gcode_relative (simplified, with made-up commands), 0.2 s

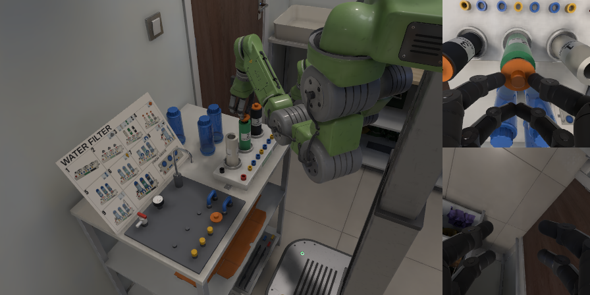R 344 -459 25, 17 -30 -94, 86 50 0, 47, tips 19 -32 147, 18 32 146, -18 32 147, -18 -32 147. L 450 -95 200, 13 0 -99, 1 100 0, 23, tips 19 19 147, 18 -19 147, -18 -6 145, -18 5 145. Base. Camera -12 793 912, 40 -64 -66, -87 -49 -5

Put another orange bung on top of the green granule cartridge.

T1 G91 G1 X0.0 Y0.0 Z0.0 A0.0 B0.0 C0.0 S47.1
T2 G91 G1 X-0.1 Y-0.6 Z-8.3 A-0.2 B0.1 C0.0 S7.9
